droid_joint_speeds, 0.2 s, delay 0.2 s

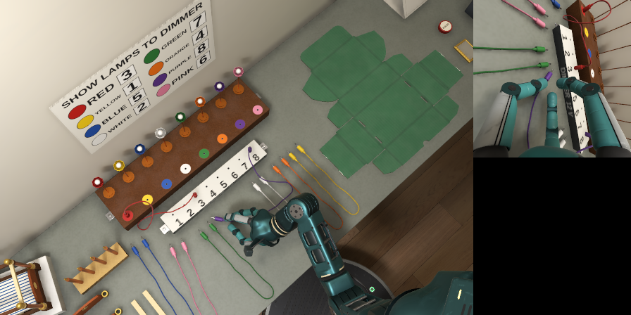R joints 41 1 101 46 -105 8, 468 -125 829, 81 8 -59, 37 -84 40, 20, tips 0 -18 152, 15 9 152, -16 9 153. Torso joints 678. Base. Camera 352 89 2211, 13 -27 -96, -91 -41 0

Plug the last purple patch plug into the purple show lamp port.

[-0.14, 0.09, -0.25, -0.05, 0.24, 0.05, 0.87, 0.000, 0.000, 0.000, 0.000, 0.000, 0.000, 0.000, 0.000, 0.000, 0.000, 0.000, 0.000, 0.00]
